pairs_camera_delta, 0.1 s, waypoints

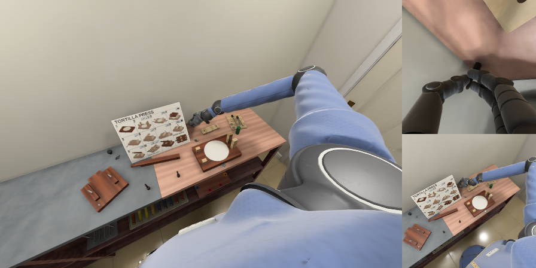R -71 -111 1106, -44 5 89, -42 87 -26, 0, tips 0 -9 176, 15 5 176, -15 12 178. Base. Head -30 49. Camera 1702, 0 -66 -76

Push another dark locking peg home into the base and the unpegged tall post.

position x=+1 y=+0 z=-1 rotation rx=-0.4 ry=-0.3 rz=-0.4 thumb thumb_x=+0 thumb_y=+6 thumb_z=-3 index index_x=+0 index_y=-2 index_z=+0 middle middle_x=+0 middle_y=-7 middle_z=-3 | base forward=+0 left=+0 turn_left=+0.0 | head pan=+0.5 tilt=+0.1
